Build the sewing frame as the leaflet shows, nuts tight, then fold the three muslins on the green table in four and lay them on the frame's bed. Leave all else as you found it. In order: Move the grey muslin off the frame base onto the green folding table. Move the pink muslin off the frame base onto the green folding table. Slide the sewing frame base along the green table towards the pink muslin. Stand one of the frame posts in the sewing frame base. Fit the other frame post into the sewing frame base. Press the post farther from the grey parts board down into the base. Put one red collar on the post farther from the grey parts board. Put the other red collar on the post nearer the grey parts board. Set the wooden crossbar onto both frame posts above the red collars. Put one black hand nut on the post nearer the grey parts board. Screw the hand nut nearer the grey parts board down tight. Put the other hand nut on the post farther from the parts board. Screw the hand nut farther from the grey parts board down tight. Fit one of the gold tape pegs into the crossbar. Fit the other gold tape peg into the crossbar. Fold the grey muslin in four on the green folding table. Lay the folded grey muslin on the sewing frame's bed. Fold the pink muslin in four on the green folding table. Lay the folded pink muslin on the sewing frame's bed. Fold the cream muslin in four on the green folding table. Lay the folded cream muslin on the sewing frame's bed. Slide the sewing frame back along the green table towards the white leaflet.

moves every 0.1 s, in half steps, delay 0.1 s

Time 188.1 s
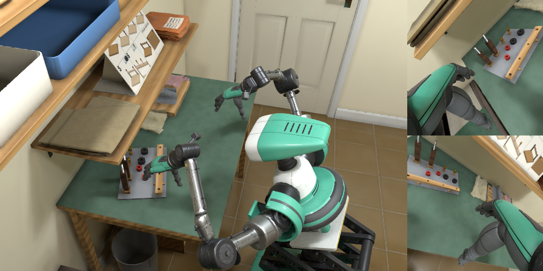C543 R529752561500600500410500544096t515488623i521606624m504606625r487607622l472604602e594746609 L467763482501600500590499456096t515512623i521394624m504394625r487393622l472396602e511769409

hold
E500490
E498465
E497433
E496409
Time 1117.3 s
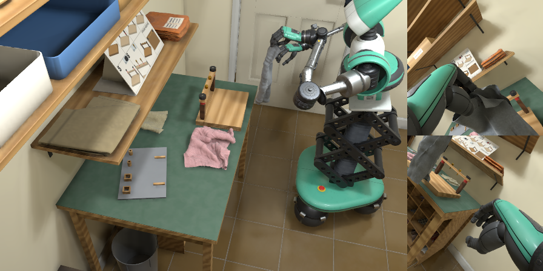C543 R615799735445582484421443477030t515524624i521569625m504569625r487569622l472571609e738749771 L584728662432572515570570485000t514466623i518452624m504454625r487453622l473451609e608741574

hold
hold
hold
hold
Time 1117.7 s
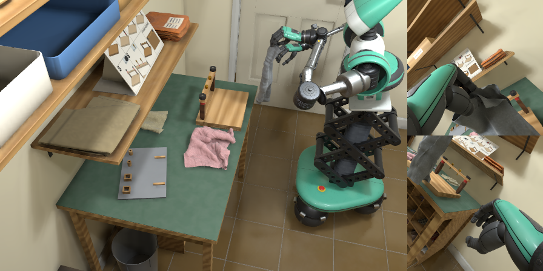C543 R615799735445582484421443477030t515524624i521569625m504569625r487569622l472571609e738749771 L584728662432572515570570485000t514466623i518452624m504454625r487453622l473451609e608741574

L500506498
L499514496
L499522496
L497526494500498502500
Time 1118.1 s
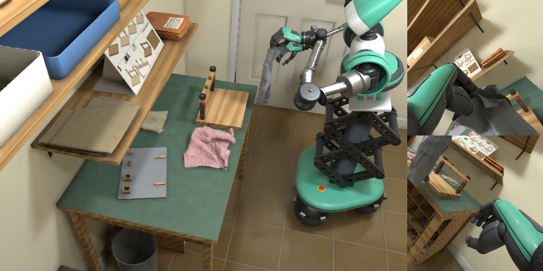C543 R615799735445582484421443477030t515524624i521569625m504569625r487569622l472571609e738749771 L584730662432572515570570485000t514466623i518452624m504454625r487453622l473451609e609742574

L493532495
L491536494
L489532496500498500500
L487526498500498502500
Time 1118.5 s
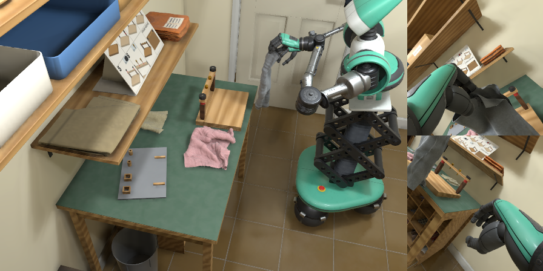C543 R615799735445582484421443477030t515524624i521569625m504569625r487569622l472571609e738749771 L582737661431571515570570485000t514466623i518452624m504454625r487453622l473451609e610745571

L482516501500498502500
L476512502
L468510506e501498496
L461508509e500496498
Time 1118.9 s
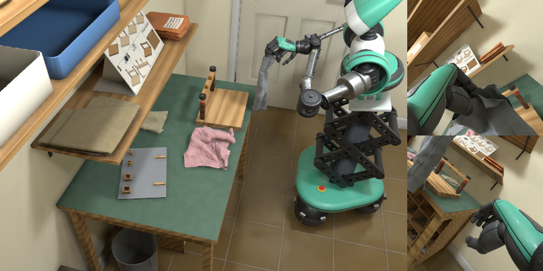C543 R615799735445582484421443477030t515524624i521569625m504569625r487569622l472571609e738749771 L578741661430571514569571486000t514466623i518452624m504454625r487453622l473451609e611747570

L457504510
L457504512
L461506511
L463508511
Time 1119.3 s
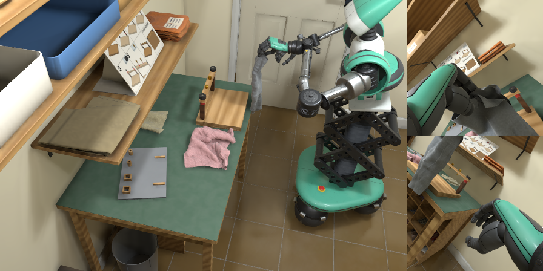C543 R615799735445582484421443477030t515524624i521569625m504569625r487569622l472571609e738749771 L569742663430571514569571486000t514466623i518452624m504454625r487453622l473451609e611747570

L463508509
L463506509
L463504509
L463504509e497496507
